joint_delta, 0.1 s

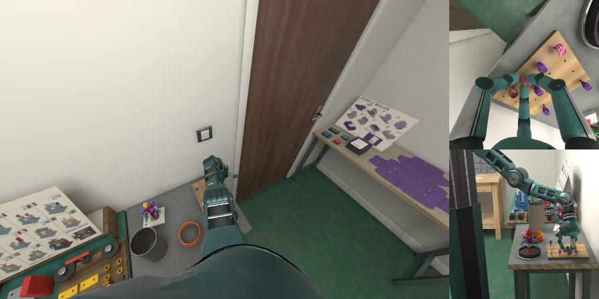R joints -29 42 33 -31 -61 -110, 549 227 51, -12 6 -99, -87 47 14, 15, tips 0 -20 152, 12 7 153, -12 7 153. Torso joints 835. Base. Head 20 47. Camera 105 27 880, 64 23 -73, 34 -94 0

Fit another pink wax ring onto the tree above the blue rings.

R500484559511463476486t500500500i495497497m506497497 B500500500 E501501
